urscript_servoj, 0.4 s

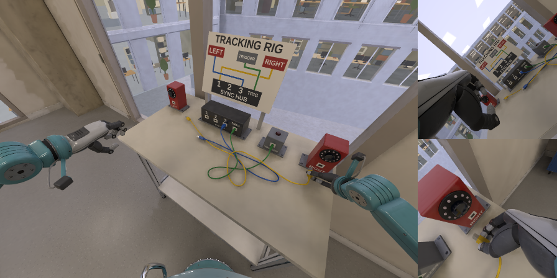R joints -13 49 4 120 27 -68 148, 433 -404 56, 74 39 -55, -8 -76 -65, 9, tips 15 35 124, 24 58 125, 7 58 126. L joints -11 76 5 126 63 -17 3, 467 291 218, 52 -24 -82, -66 50 -56, 16, tips 17 -25 107, 17 -68 108, 6 -43 74. Torso joints 363. Base. Head 0 46. Camera 130 0 570, 69 0 -72, 0 -100 0
servoj([-0.2261, 0.8558, 0.0664, 2.1005, 0.4771, -1.1814, 2.5821]) # right
rq_move(232) # right
set_thumb([0.015, 0.035, 0.124]) # right
set_index([0.024, 0.058, 0.125]) # right
set_middle([0.007, 0.058, 0.126]) # right
servoj([-0.1969, 1.3259, 0.0806, 2.1999, 1.1032, -0.2964, 0.0563]) # left
rq_move(213) # left
set_thumb([0.017, -0.025, 0.107]) # left
set_index([0.017, -0.068, 0.108]) # left
set_middle([0.006, -0.043, 0.074]) # left
set_torso([0.363])
set_base([0.000, 0.000, 0.0000])
set_head([0.0015, 0.8023])

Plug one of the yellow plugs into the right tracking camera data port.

servoj([-0.3474, 0.8977, 0.2528, 1.9697, 0.9436, -0.9714, 2.4023]) # right
rq_move(255) # right
set_thumb([0.017, 0.057, 0.116]) # right
set_index([0.022, 0.048, 0.120]) # right
set_middle([0.006, 0.048, 0.121]) # right
servoj([-0.1970, 1.3254, 0.0822, 2.2010, 1.1020, -0.2986, 0.0575]) # left
rq_move(212) # left
set_index([0.017, -0.068, 0.107]) # left
set_middle([0.006, -0.044, 0.074]) # left
set_base([0.000, 0.000, 0.0001])
